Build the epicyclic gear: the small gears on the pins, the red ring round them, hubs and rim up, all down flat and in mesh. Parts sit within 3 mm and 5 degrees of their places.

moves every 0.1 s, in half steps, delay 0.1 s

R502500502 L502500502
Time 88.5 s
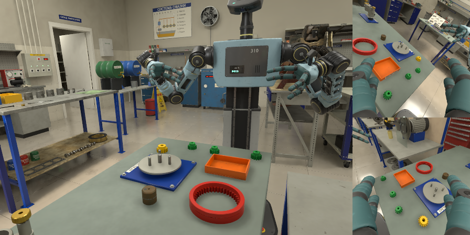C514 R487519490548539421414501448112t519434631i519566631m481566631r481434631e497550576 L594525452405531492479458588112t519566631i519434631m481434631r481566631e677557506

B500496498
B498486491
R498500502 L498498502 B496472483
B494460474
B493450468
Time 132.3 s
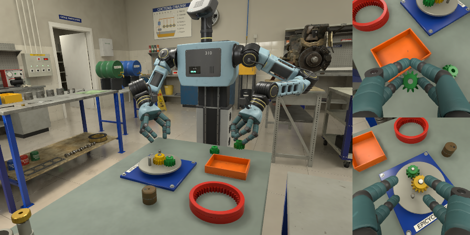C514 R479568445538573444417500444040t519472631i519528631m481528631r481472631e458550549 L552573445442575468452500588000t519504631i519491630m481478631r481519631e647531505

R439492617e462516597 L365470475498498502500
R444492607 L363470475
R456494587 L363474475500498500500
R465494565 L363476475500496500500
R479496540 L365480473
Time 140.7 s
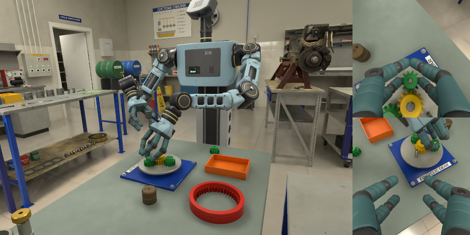C514 R464566472539574445418501443040t519472631i519528631m481528631r481472631e448553574 L470579425444575464447500585000t519504631i519491630m481478631r481519631e570539478

L502500502
hold
hold
Li500504499
hold
hold
hold
hold
hold
hold
hold
hold
Li500503498
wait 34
Lt500503500i500499500m500503499r500498499
Lt500514501i500489501m500498500r500504500
Lt500522501i500481501m500495500r500508500
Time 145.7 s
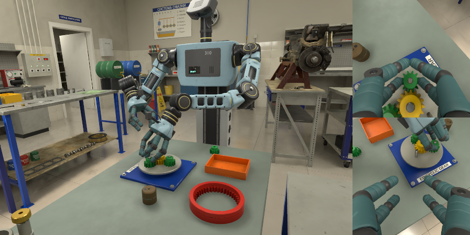C514 R464566472539574445418501443040t519472631i519528631m481528631r481472631e448553574 L470579425444575464447500585000t519506631i519490630m481478631r481519631e570539479

Lt500521500i500482501m500495500r500508500
hold
Lt500505500
Lt500501500i500498500
R504498502 L502496500
R516500500500498500500 L502482500t500499500i500501500
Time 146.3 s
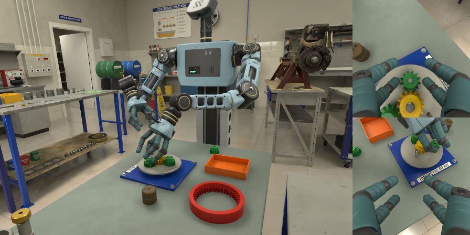C514 R464566472539574445418501443040t519472631i519528631m481528631r481472631e448553574 L470579425444575464447500585042t519529631i519471631m481472631r481528631e570539479

R534502497500496500500 L504464500
R562506495500492500500e520512488 L526448489
R586510494498490500500e528516483 L553442475
R608512492498486500500e536518477 L587450456
R620514489498482500500e537516471 L609464446
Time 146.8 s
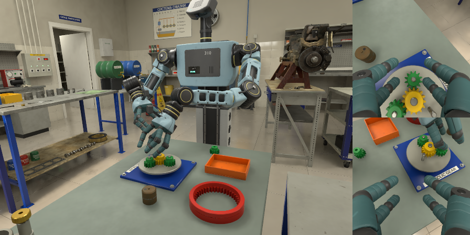C514 R472567472541574446420501440040t519472631i519528631m481528631r481472631e451555572 L473573424444575464447500585040t519528631i519472631m481472631r481528631e573538476

R628514487500478500500e539514465 L623478437
R630516489500476500500e541512461 L627488435
R632516489498474498500e543510459 L621490439
R630518489498474498500e545510459 L609488446
R630516489498474498500e547506457 L589488456
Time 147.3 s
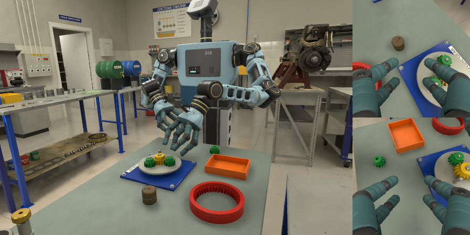C514 R498570469548573452429500429040t519472631i519528631m481528631r481472631e459558566 L497568412444575464447500585040t519528631i519472631m481472631r481528631e591537473

R630516491498476500500e549504455 L565490467
R628514491498476500500e553502455 L542494479
R628514491498478498500e555500455
R616518491498478498500e553496457
R602526492500480498500
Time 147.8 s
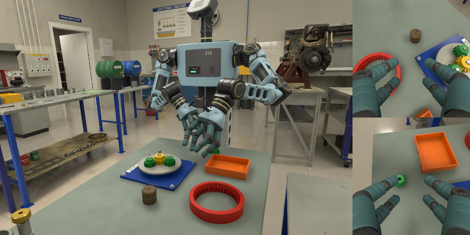C514 R522574467555573460442500419040t519472631i519528631m481528631r481472631e470559557 L510566405444575465447500585040t519528631i519472631m481472631r481528631e600536472

R570534494500484500500
R538538499
R512530502
hold
hold
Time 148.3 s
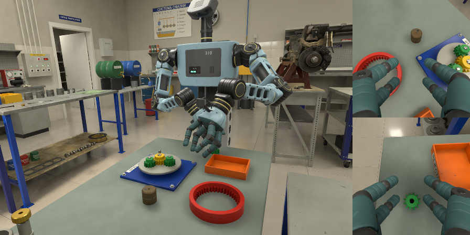C514 R539580466560573467451500413040t519472631i519528631m481528631r481472631e476558553 L510566405444575464447500585040t519528631i519472631m481472631r481528631e600536472

hold
hold
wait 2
R496498504 L498498504
L496498504
hold
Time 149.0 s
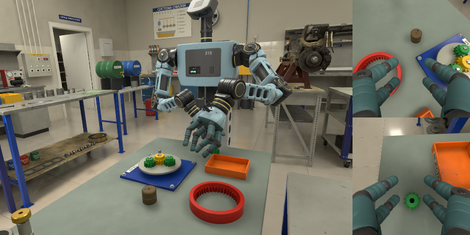C514 R539581466560573467451500413040t519472631i519528631m481528631r481472631e476559553 L510566405444575464447500585040t519528631i519472631m481472631r481528631e600536472

R498500502
hold
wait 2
R498510502498500498500
R498520502
R498528502
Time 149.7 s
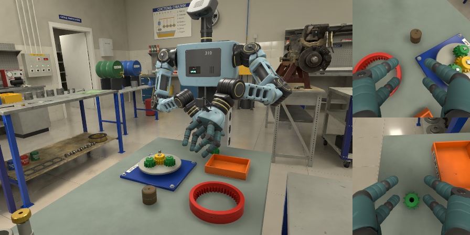C514 R539582466560572467451500413040t519472631i519528631m481528631r481472631e476559553 L510566405444575464447500585040t519528631i519472631m481472631r481528631e600536472

R498526502
R500520504
R500514504t500504500i500495500m500495500r500505500
R500510502
R498506502t500504500i500495500m500495500
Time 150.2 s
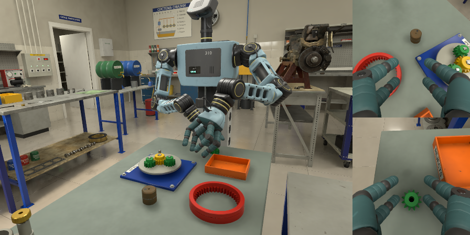C514 R539587466561572466452500413038t519473631i519527631m481527631r481473631e476559555 L510566405444575464447500585040t519528631i519472631m481472631r481528631e600536472

Rt500504500i500495500m500495500r500505500
Rt500504500i500495500m500495500r500505500
Rt500504500i500495500m500495500
Rt500504500i500495500m500500499r500499500
Rt500504501i500495500m500501500r500499500
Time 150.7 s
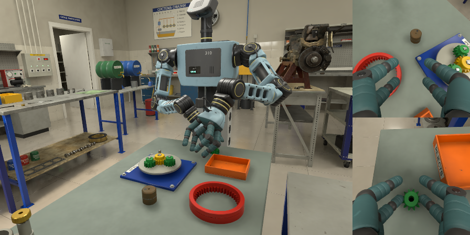C514 R539588466561572466451500413024t519480631i519520631m481521631r481479631e476559555 L510566405444575464447500585040t519528631i519472631m481472631r481528631e600536472

Rt500504501i500495500
Rt500504500i500495500
Rt500506500i500495500
Rt500506500i500495500
Rt500505500i500495500
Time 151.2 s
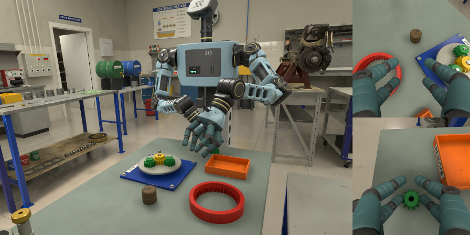C514 R539588466561572466451500413010t519486631i519513631m481522631r481478631e476559555 L510566405444575464447500585040t519528631i519472631m481472631r481528631e600536472

Rt500506500i500495500
Rt500506500i500495500
Rt500502499i500497499m500496499r500504499
Rt500506497i500490496m500487497r500512497
Rt500503500i500497500m500495500r500505500
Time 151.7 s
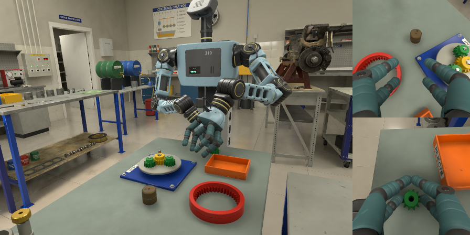C514 R539588466561572466451500413000t519493632i519507632m481522631r481478631e476559555 L510566405444575464447500585040t519528631i519472631m481472631r481528631e600536472

Rt500504499i500495498m500496499r500503499
Rr500504498
Ri500494497
hold
Rt500503498i500495497
R500488502e506502498 L502500502498502498500t500495500i500506500m500505500r500495500
